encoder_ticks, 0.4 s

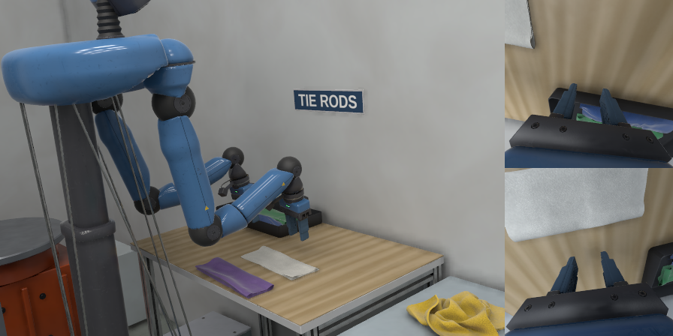R joints 5 2 115 7 -109 0, 463 -227 933, 16 10 -98, 3 99 11, 44. L joints -24 9 107 2 -105 21, 474 34 932, 15 -10 -98, 6 99 -9, 45. Torso joints 737. Base. Camera -689 -1557 1544, 59 78 -22, 78 -61 -9
2110,2072,3359,2127,813,2044,44,1776,2148,3264,2067,848,2291,45,737,0,0,2048

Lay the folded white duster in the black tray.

2241,2002,3427,2143,800,1922,44,1623,2140,3265,2038,856,2430,45,737,0,0,2048
